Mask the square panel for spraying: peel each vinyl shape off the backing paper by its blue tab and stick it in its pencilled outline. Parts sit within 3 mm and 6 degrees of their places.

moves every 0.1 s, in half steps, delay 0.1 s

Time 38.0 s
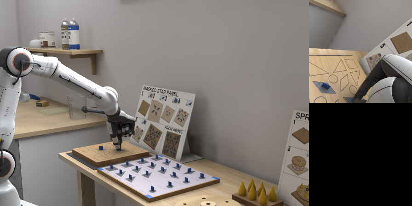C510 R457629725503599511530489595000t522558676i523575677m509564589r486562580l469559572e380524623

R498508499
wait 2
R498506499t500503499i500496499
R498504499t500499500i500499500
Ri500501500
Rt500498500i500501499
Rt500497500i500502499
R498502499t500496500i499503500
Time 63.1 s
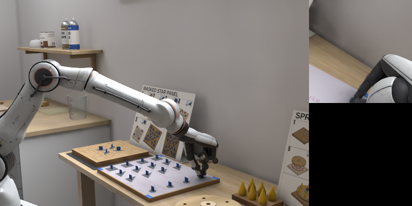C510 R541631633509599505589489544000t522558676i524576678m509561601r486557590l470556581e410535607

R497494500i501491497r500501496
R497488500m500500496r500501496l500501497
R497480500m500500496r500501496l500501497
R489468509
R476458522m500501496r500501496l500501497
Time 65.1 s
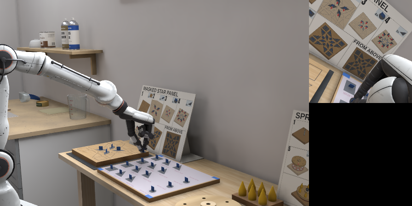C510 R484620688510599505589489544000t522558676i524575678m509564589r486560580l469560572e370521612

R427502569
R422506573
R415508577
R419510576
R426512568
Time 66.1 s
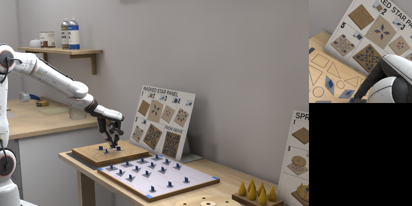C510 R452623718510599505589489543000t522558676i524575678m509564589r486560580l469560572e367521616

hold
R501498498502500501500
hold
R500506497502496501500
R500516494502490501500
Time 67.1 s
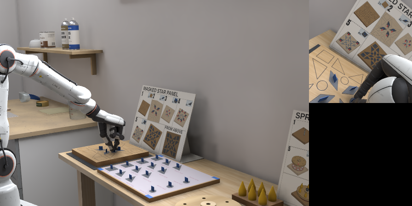C510 R452629718507599507586490550000t522558676i524575678m509564589r486560580l469560572e368521616

R500506497
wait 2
Rt501506498i501493497r500501499
R500504497t500502499i500498499r500500499
Rt500499500i500501500r500499500
R500502497t500499500i500501500r500500501
Rt500498500i500502500
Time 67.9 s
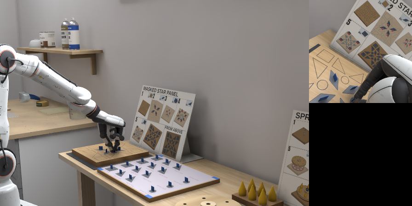C510 R452629717507599508586490550000t522557676i524576678m509564589r486560579l469560572e368521617

R500498500t500498500i500502500
R500492500t500494500i499506500m500499502r500499502l500499502
R500482497t500494500i499506500m500500503
R505468491m500499510r500498509l501497507
R514460481t500497500m500499506r500498508l502496506
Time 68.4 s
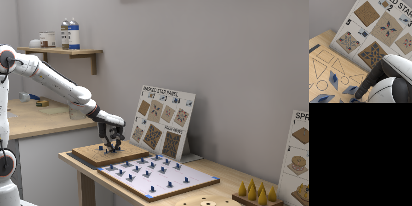C510 R452628717507599507586490550000t521551676i523582678m509563591r486559582l468559574e368521616

R530462459m500497507r500499504l501498507
R547472440m500498506r500500503l501500505
R561484420500502500500r500500503
R569494411m499500503l500500502
R566498414498502499500m499501502r500500503
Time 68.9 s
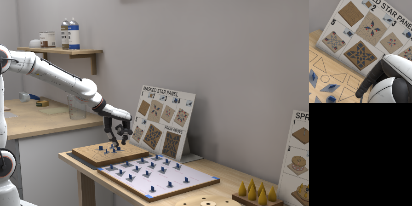C510 R460620707507599508586490549002t521549676i523584678m509560602r486558590l470556583e364520610

R558500423l500500501
R552500431498502499500m500502502
R552500434498504499500
R550500435
R550500432
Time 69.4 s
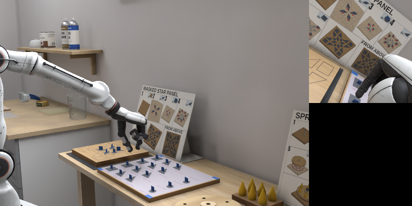C510 R478620685507599507587490547003t521549676i523584678m509562605r486558594l470556585e365520609

R552500431
R557498428498502499500
R562500419
R567500413498502499500
R572500407497502497500
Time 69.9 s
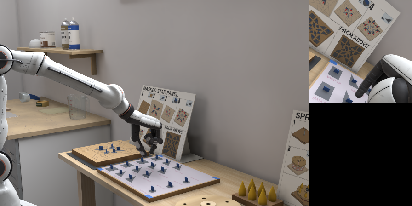C510 R493620665508599507588490546003t521549676i523584678m509562606r486558594l470556585e371521609

R578502401497504497500
R579512396
R576520399
R571524405500502497500
R562524419500504497500
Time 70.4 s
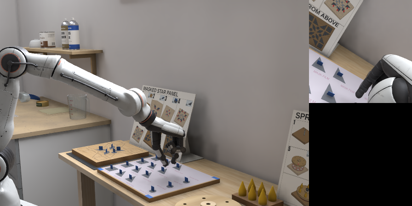C510 R512622641508599506589490545003t521549676i523584678m509562606r486558594l470556585e386524608

R547518440
R531510461
R514502481
hold
hold
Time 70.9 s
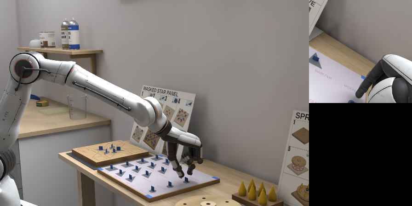C510 R525627623508599507589490544003t521549676i523584678m509562606r486558594l470556585e397528604

hold
R499508502497500497500t500501500i500498500
R500516500t500503500i500496500
R499516502i500496500
R500510500t500503500i500496500
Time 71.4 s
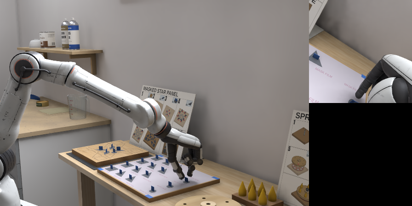C510 R526629623510599505589489544002t521549676i523583678m509562606r486558594l470556585e397528604

Rt500503500i501496500
Ri501495500
R497498500t500503500i501495500
Rt500503501i500496500
Ri499500500
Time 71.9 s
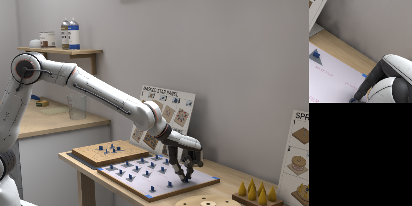C510 R526631623510599505589489544000t522554676i524576678m509562606r486558594l470556585e397528604

Rt500500499i500497499
Rt500504498i501493498m500500498r500500498l501500498
R499494502t501507497i502490496m500499495r500500496l501500496
R499488502t501509497i502491497r500500496
R497482503498496499500t501510497m500500495r500500496l501501496
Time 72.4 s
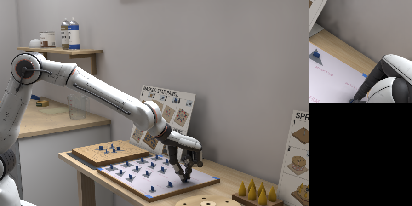C510 R526630623510599505589489544000t522555676i524573678m509562603r486558592l470556583e397528604

R488468514500486500500i501491497m500500495r500500496l501501496
R477458530500476500500m500500496r500500496
R459460560500468500500m500500496r499501496l500501497
R443470588502460501500m500500496r499501496l500501497
R431482604502456501500m500500496r500501496l500501497
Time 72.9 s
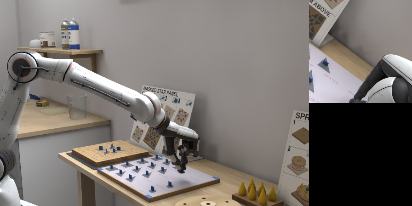C510 R521623631509599506581489557000t522556676i524573678m509562596r486558585l470557577e394526605

R429492607502458501500m500501496r500501496l500501497
R426498610502458501500
R425500612503456503500m500502498r499502498l500501498
R428500612503456503500
R429498610503458503500
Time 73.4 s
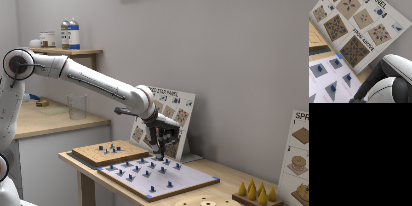C510 R504620657507599508556489582000t522556676i524573678m509563590r486559580l469559573e389525610

R426498610503458503500
R425498612503456503500
R426500613502456504500
R429500610500458503500
R428500612502458501500
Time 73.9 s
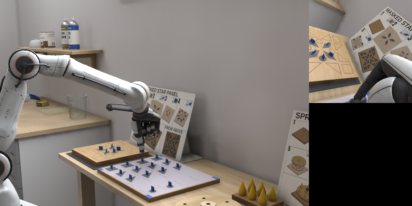C510 R483620690501599510515489598000t522556676i524573678m509564590r486560580l469559572e390526617

R426500610503458503500
R429504607503458503500
R430508609503458503500
R438512597503460503500
R446512581503464503500
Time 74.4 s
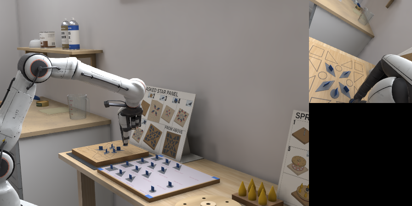C510 R464621720497599510476490596000t522556676i524573678m509564590r486560580l469559572e396531629

R464510554502476501500
R477506533502486501500
R490502512
hold
hold
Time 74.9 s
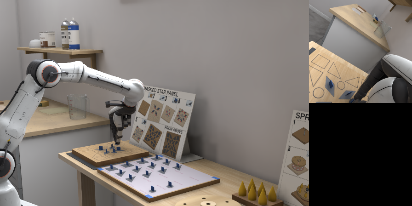C510 R455624734494599509456490589000t522556676i524573678m509564590r486560580l469559572e400536638

R500498500
hold
R501504498502500501500
R505512497504502501500
R505520497504502501500
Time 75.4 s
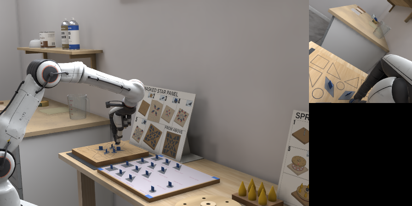C510 R455624734494599510457489589000t522556676i524573678m509564590r486560580l469559572e400536638

R504518498
R501514498503500500500
R500510497
R500508497
R498504499
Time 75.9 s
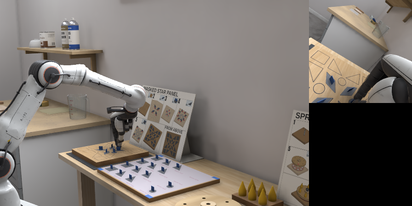C510 R456629734493599513457486589000t522556676i524573678m509564590r486560580l469559572e402537638

R498504499
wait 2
Rt500504499i501496499
R498502499t499500500i500499500
Rt500499500i500501500
Rt500498500i500501500
Rt501498500i500502500
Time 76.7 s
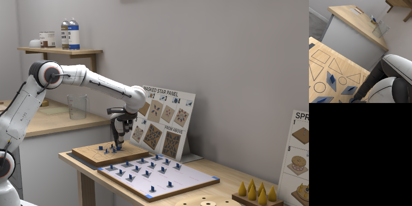C510 R456629734493599513457486589000t521554676i524574678m509564590r486560580l469559572e402537638

Rt501497500i500503500
Rt500492500i498509499m500498504r500500504l501498505
Rt500491500i499509500m500499505r500498505l500498505
R500496497t500491501m500499510r501496506l501497508
R500494497t500493501m500499508r500498507l500499505
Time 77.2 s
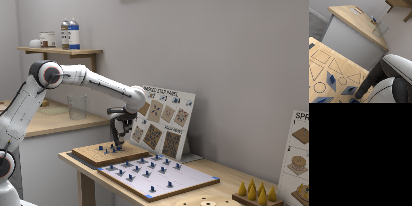C510 R456629734493599513457486589004t522547676i523583678m509563594r486559584l469557577e402537638

R498490499m500501505r500500506l500500504
R500484497500502500500t500498501m500500503r500501505l501500502
R503472490500510500500t500504500m500500503r500500503l501500502
R508464475500518500500t500506500r500500503l501500502
R522462447500528500500t500506500m500500503l500500502
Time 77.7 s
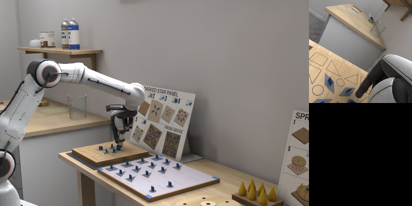C510 R456626733493599513460486591009t521543677i523584678m509562603r486557592l469556582e400536637

R534472421498534499500l500499501
R544484400498538499500
R546496392499538502500
R548500386497538500500
R548500389497538500500
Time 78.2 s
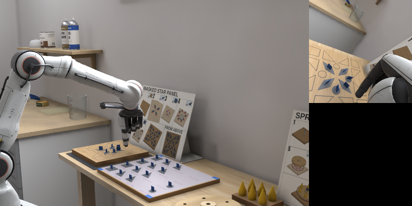C510 R467620709498599514495486599003t522549677i523584678m509562606r486557594l469555584e391527623

R548498389498538499500
R548498389497538497500
R548500389496538499500
R550500390497538500500
R551500388496538499500
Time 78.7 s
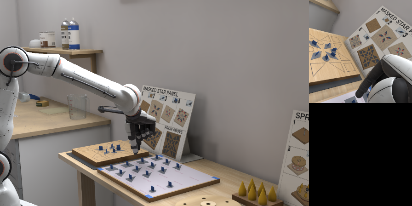C510 R480620681502599514527486595003t522549677i523584678m509562606r486557594l469555584e382523612

R550498387496538499500
R547498390497538500500
R549500391497538500500
R551502388496538499500
R550502390496538499500
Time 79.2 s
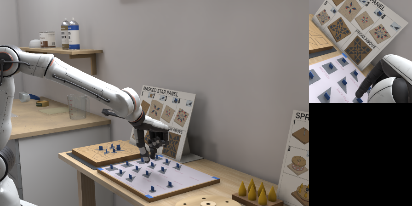C510 R495620648506599511562487577003t522549677i523584678m509562606r486557594l469555584e378522607

R550510390496540499500
R549518394496538499500
R544524406496536499500
R537524421496532499500
R526518446496522499500
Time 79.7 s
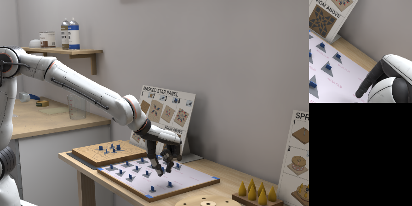C510 R507625620508599508585489551003t522549677i523584678m509562606r486557594l469555584e381522604

R515512468497512500500
R506504487498506499500
hold
hold
hold
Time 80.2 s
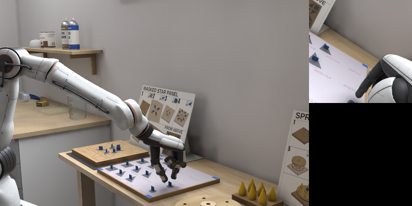C510 R510627613509599506590489543003t522549677i523584678m509562606r486557594l469555584e384523603

hold
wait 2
R502500501
hold
hold
R497498500
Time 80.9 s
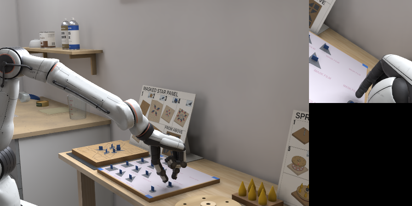C510 R511627613509599506589489543003t522549677i523584678m509562606r486557594l469555584e384523603

hold
R497502500t500506500i500495500
R500512500498500499500
R500518500t499506500i500494500
R497516500t500506500i501494500
R497508500i501494500
Rt501504499i501496499m500500499r500500499l501500500
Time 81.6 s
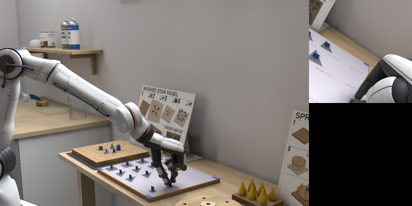C510 R511630613510599505589489543000t521556677i523578679m509562606r486557594l469555584e385523603

Rt501506497i501493497m500500496r500500497l501501498
Rt501510496i502490496m500499495r500500496l501501496
Rm500500495r500500496
Rm500500495r500500496l501501496
Rm500500496r500500496l501501497
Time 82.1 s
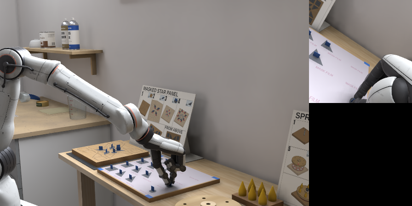C510 R511631613510599505589489543000t522558676i524575678m509562600r486557590l470556581e385523603

R500496500m500500496r500501496l501501497
R500492500m500500496r500501496l500501497
R497486500m500500496r499501496l500501497
R492476509500492500500m500500496r499501496l500501497
R485462521500480500500
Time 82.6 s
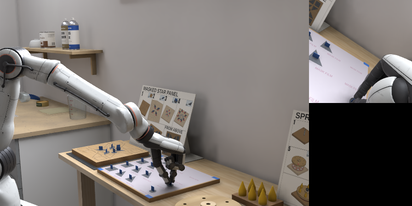C510 R511630613510599505589489543000t522558676i524575678m509562594r486558584l470558576e385523603

R468458544500470500500m500501497r500502497l500501498
R449462572500464500500
R433476593502460501500
R426488605502456501500
R424498606502456501500
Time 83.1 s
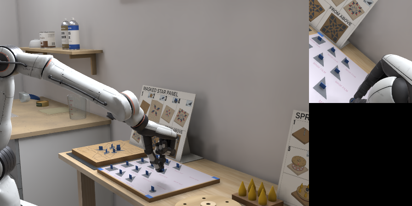C510 R500620628509599507574489566000t522558676i524575678m509563589r486560580l469560572e378522605

R425500609502456501500
R425500609502456504500
R423500611502456504500
R423500611503458503500
R422498609503458503500
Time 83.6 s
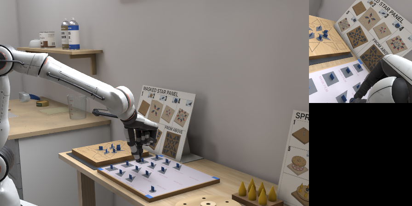C510 R482620655505599509545490589000t522558676i524575678m509563589r486560580l469560572e373521607

R424498606503458503500
R426498608503456503500
R425500609503456503500
R425500609503458503500
R422504609503458503500
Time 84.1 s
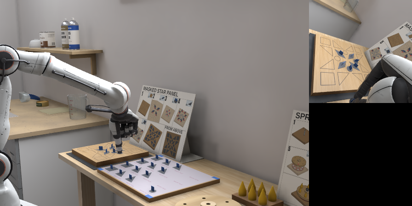C510 R460620687500600510503490599000t522558676i524575678m509563589r486560580l469560572e375521612

R424508606503458503500
R431510599503458503500
R440512588503460503500
R455510567503470503500
R469506545503482503500
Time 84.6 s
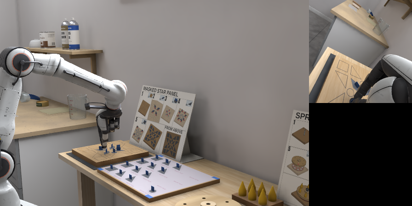C510 R441622715496600508465491593000t522558676i524575678m509563589r486560580l469560572e383524622

R483502523504492501500
hold
R498500499
R500500497502500501500
hold
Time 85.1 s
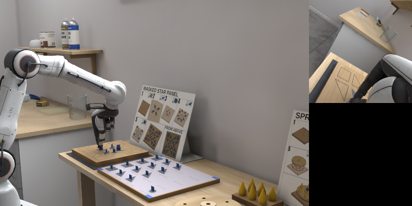C510 R436623721494599509457489590000t522558676i524575678m509563589r486560580l469560572e385526626

hold
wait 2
R498498496
hold
R500498497t502509497m500501499r499501499
hold
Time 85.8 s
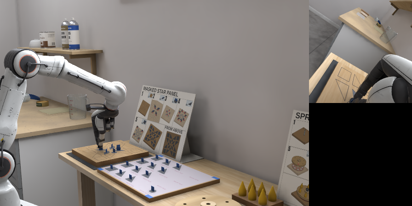C510 R436624721494599510457488589000t522558676i524575678m509563589r486560580l469560572e385526626

hold
R501508498
R503518497
R503522497
R501518498502502501500
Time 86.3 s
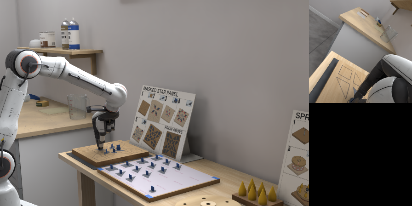C510 R437626721494599510457488589000t522558676i524575678m509564589r485560579l469560572e386526627

R500512497
R500508497501500498500
R498504499
R498506499
hold
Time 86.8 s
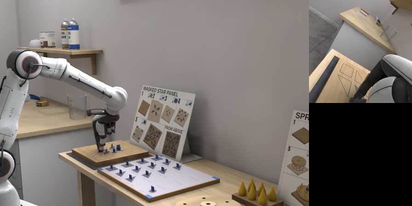C510 R437629721494599511457488590000t522558676i524575678m509564589r485560579l469560572e387527627

hold
R498504499t501506498i500493497
R498502499t500502499i500497499
Rt500499500i500501500
hold
R501500498t500499500i500502500
R501496498t500498500i500502500
R500490497t500494500i499507500m500499502r500499502l500499502
R498482496500502500500t500493500i499507500m500500503r501496504l500500504
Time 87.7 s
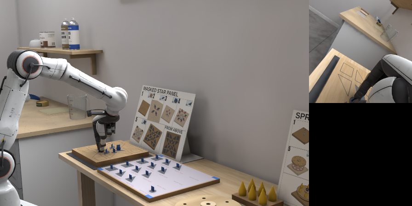C510 R437629721494599510457488590000t522556676i524578678m509564589r485560579l469560572e387527627

R502470489500508500500i499505500m500498510r500498508l500498505
R510462477500518500500m500499506r500499506l501497508
R523464449500528500500m500499509r500500504
R538472422500534500500m499500508r500500503l501498504
R547484403500536500500r500500503l501500502
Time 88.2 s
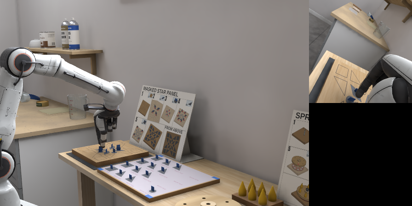C510 R440622715495599511469488594003t522549676i523585678m509562598r486557588l469556581e381524621

R549496394500536500500r500500503l501500502
R553500390497538500500m500500501r500500503
R553500390497538500500r500500503
R553500390496536499500
R554502388496536499500
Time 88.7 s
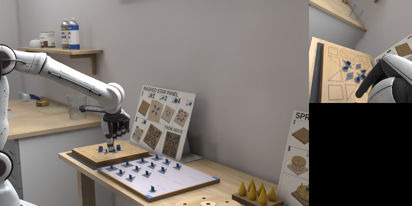C510 R454620688498599513504487599003t522549676i523585678m509562605r486557593l470556584e370520610

R554500391496536499500
R553500393496538499500
R554500391496538499500
R551502391497536500500
R554500388496538499500
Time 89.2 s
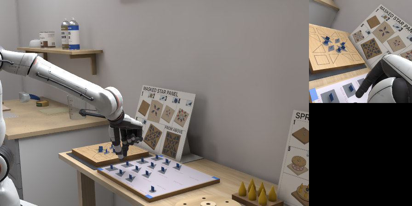C510 R468620658503599512538488592003t522549676i523585678m509562605r486557594l470556584e364520606

R553500393496538499500
R554502394496536499500
R556504392496536499500
R556510389496538499500
R552518394496538499500
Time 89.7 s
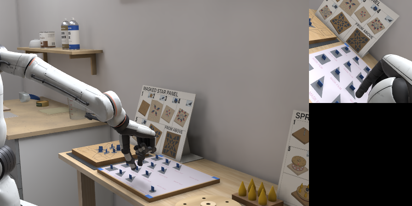C510 R483620628506599510567488573003t522549676i523585678m509562605r486557594l470556584e366520605

R546524407496534499500
R541526422497532497500
R527520447497522497500
R515512468496512499500
R507504485
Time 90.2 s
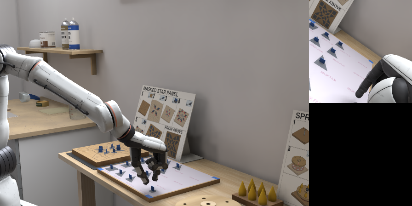C510 R494626605508599508586489550003t522549676i523585678m509562605r486557594l470556584e373521602

R503502497498502499500
hold
hold
hold
hold
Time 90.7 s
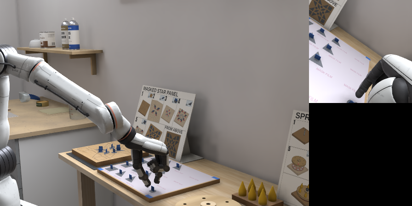C510 R495627603509599506587489548003t522549676i523585678m509562605r486557594l470556584e374521602

hold
R497500503
hold
R499498502
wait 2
R502508501500498500500t499504500i500495500
R502518501
